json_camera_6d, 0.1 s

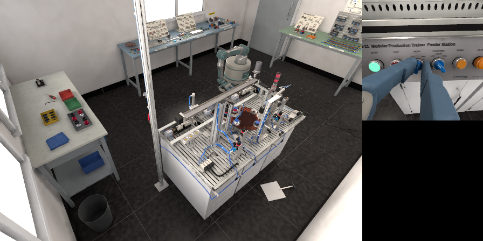R 680 -362 2632, 57 74 -36, -82 55 -17, 15. Base. Camera 2240, 0 -73 -68
{"arm": {"position": [0.680, -0.362, 2.632], "rotation": [-0.076, -0.392, -0.917, -0.818, 0.551, -0.168], "gripper": 0.015}, "base": [0.000, 0.000, 0.000]}

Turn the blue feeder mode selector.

{"arm": {"position": [0.687, -0.360, 2.632], "rotation": [-0.276, -0.243, -0.930, -0.760, 0.648, 0.056], "gripper": 0.000}, "base": [0.000, 0.000, 0.000]}
